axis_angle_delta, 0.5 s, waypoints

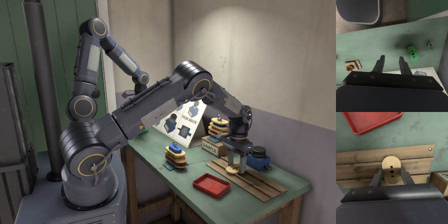R 612 -81 25, 0 0 -100, -19 98 0, 50. L 357 389 108, 0 0 -100, 4 100 0, 41. Base. Camera 68 -819 528, 32 90 -29, 94 -34 -2

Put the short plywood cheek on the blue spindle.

right position: 0.0 0.0 -0.1; gripper: 4.0
left position: -2.5 15.1 -3.8; rotation: 0.00 0.00 1.00 35.9
base: 0.0 0.0 0.0
